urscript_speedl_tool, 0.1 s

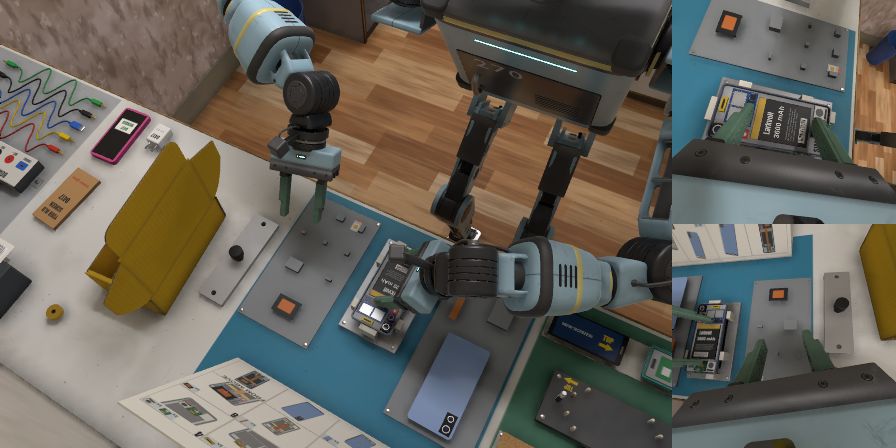R -158 875 517, -19 76 -62, -96 0 30, 50. L -2 939 408, -54 78 31, 50 0 87, 81. Base. Camera 1836, -10 87 49, 99 11 0

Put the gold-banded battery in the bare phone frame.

speedl(in_tool([0.000, 0.000, 0.000, 0.00, 0.00, 0.00]), a=5) # right
rq_move(140) # right
speedl(in_tool([0.016, 0.003, -0.024, 0.00, 0.00, 0.00]), a=5) # left
rq_move(67) # left
set_base([0.000, 0.000, 0.00])
